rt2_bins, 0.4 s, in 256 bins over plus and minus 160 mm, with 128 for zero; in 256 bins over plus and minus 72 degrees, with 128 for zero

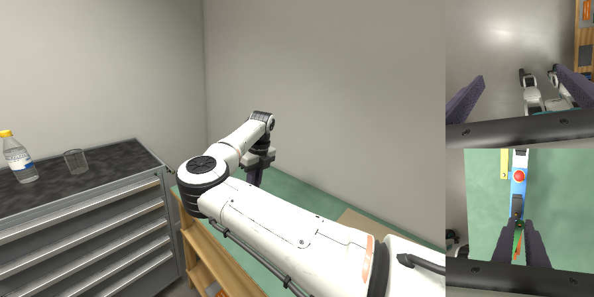R 481 -480 143, 5 0 -100, -7 -100 0, 17. L 409 164 319, 0 0 -100, 0 -100 0, 128. Base. Head -40 25. Camera 141 -59 561, 70 -58 -42, -64 -77 0

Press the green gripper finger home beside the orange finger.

0 135 133 114 128 128 134 255 128 128 128 128 128 128 0 128 128 128 128 128
